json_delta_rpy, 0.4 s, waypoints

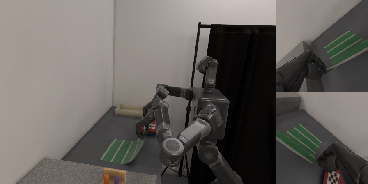R 373 -76 217, -9 0 -100, 100 0 -9, 0, tips 14 39 124, 22 49 125, 4 48 125, -13 47 122, -28 49 110. L 374 184 216, -8 -1 -100, -100 0 8, 0, tips 16 -40 124, 21 -52 126, 7 -50 127, -13 -47 122, -28 -49 109. Base. Camera 258 1221 760, 15 -96 -26, -98 -17 6

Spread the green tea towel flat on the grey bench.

{"right": {"position": {"x": 1.8, "y": -0.4, "z": -1.9}, "thumb": {"thumb_x": 5.4, "thumb_y": 37.3, "thumb_z": -20.2}, "index": {"index_x": -4.0, "index_y": -21.9, "index_z": -11.0}, "middle": {"middle_x": 0.7, "middle_y": -10.2, "middle_z": -5.7}, "ring": {"ring_x": 0.0, "ring_y": -0.1, "ring_z": 0.0}, "little": {"little_x": 0.1, "little_y": 0.0, "little_z": 0.0}}, "left": {"position": {"x": 3.8, "y": -0.4, "z": -2.0}, "thumb": {"thumb_x": 3.2, "thumb_y": -34.6, "thumb_z": -18.9}, "index": {"index_x": -2.4, "index_y": 20.7, "index_z": -10.1}, "middle": {"middle_x": -2.1, "middle_y": 12.5, "middle_z": -6.9}, "ring": {"ring_x": 0.0, "ring_y": -0.5, "ring_z": 0.0}, "little": {"little_x": 0.1, "little_y": 0.0, "little_z": 0.0}}}
